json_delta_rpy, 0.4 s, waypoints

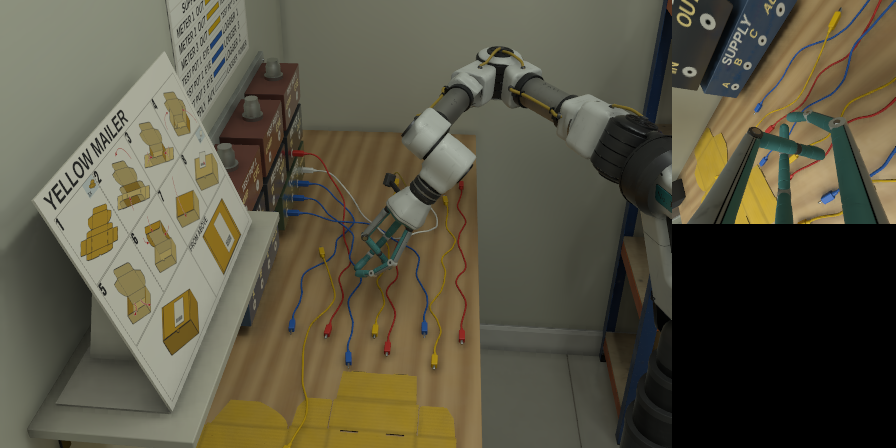R 542 -337 96, 61 -12 -79, -77 16 -62, 37, tips 0 53 155, 10 6 200, -9 6 199. Base. Camera 891 945 1038, -20 -82 -53, -97 25 -3

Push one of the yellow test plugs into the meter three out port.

{"arm": {"position": {"x": -18.0, "y": -47.9, "z": -2.4}, "rotation": {"roll": -0.1, "pitch": 0.0, "yaw": -29.2}, "thumb": {"thumb_x": 0.0, "thumb_y": 0.5, "thumb_z": 0.1}, "index": {"index_x": -0.1, "index_y": -0.5, "index_z": -0.4}, "middle": {"middle_x": 0.2, "middle_y": -0.2, "middle_z": -0.7}}, "base": {"forward": 0.1, "left": 0.0, "turn_left": 0.0}}
